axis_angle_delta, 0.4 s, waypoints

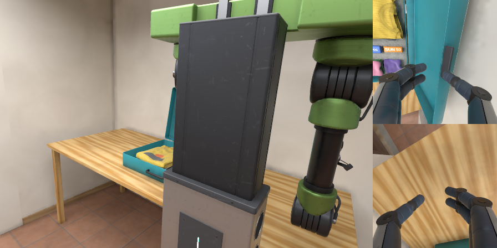R 485 -247 208, 9 0 -100, -94 34 -8, 38, tips 0 -28 146, 12 27 147, -12 27 147. L 790 566 586, 36 -1 -93, 93 0 36, 30, tips 0 23 144, 12 -23 146, -12 -24 146. Base. Camera -574 -208 636, 81 54 -23, 57 -82 6

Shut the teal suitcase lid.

right position: 0.0 0.0 0.0; gripper: 3.8; thumb: 0.0 0.0 0.0; index: 0.0 0.0 0.0; middle: 0.0 0.0 0.0
left position: 4.2 0.1 -2.2; rotation: 0.00 -0.99 0.14 2.3; gripper: 2.8; thumb: 0.0 0.0 0.1; index: 0.0 0.0 0.1; middle: 0.0 0.0 0.1
base: 0.0 0.0 0.0
